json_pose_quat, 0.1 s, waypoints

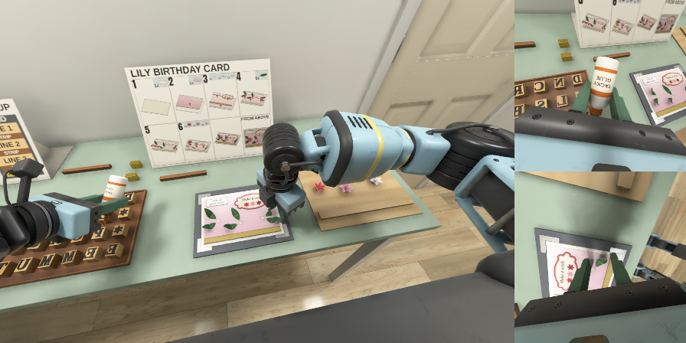R 430 -110 41, -3 -4 -100, -91 -41 5, 36. L 487 260 109, 67 -33 -66, -43 -90 1, 33. Base. Head -10 49. Camera 199 -14 478, 64 -12 -76, -18 -98 0
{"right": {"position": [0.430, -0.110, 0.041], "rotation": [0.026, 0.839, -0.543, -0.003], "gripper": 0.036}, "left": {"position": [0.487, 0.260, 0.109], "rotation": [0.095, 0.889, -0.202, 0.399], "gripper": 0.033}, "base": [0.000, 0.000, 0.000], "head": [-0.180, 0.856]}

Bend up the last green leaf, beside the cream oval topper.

{"right": {"position": [0.432, -0.104, 0.051], "rotation": [0.025, 0.842, -0.538, -0.002], "gripper": 0.075}, "left": {"position": [0.487, 0.261, 0.110], "rotation": [0.096, 0.890, -0.203, 0.397], "gripper": 0.023}, "base": [0.000, 0.001, 0.000], "head": [-0.178, 0.857]}
